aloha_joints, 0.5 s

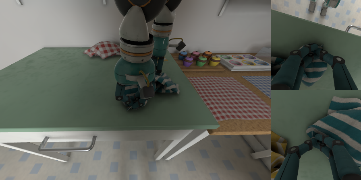R joints 92 33 -99 74 95 -63 -115, 521 -81 824, 4 0 -100, -99 10 -4, 0, tips 0 -6 144, 12 6 146, -12 -1 144. L joints 98 27 -103 102 87 -64 17, 361 7 824, 1 6 -100, -22 97 6, 0, tips 0 7 144, 12 -3 146, -12 6 144. Torso joints 487. Base. Head 0 45. Camera 190 0 1047, 71 0 -70, 0 -100 0
[1.708, 0.477, -1.797, 1.773, 1.524, -1.110, 0.291, 0.00, 0.000, 0.007, 0.144, 0.012, -0.003, 0.146, -0.012, 0.006, 0.144, 1.599, 0.580, -1.723, 1.294, 1.659, -1.102, -2.011, 0.00, 0.000, -0.006, 0.144, 0.012, 0.006, 0.146, -0.012, -0.001, 0.144, 0.487, 0.000, 0.000, 0.000, -0.001, 0.782]

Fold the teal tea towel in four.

[1.742, 0.537, -1.769, 1.821, 1.565, -1.139, 0.268, 0.00, 0.000, -0.011, 0.134, 0.012, 0.013, 0.138, -0.012, 0.016, 0.137, 1.658, 0.631, -1.722, 1.357, 1.717, -1.145, -1.901, 0.00, 0.000, 0.013, 0.133, 0.012, -0.010, 0.138, -0.012, -0.012, 0.138, 0.487, 0.000, 0.000, 0.000, -0.002, 0.781]
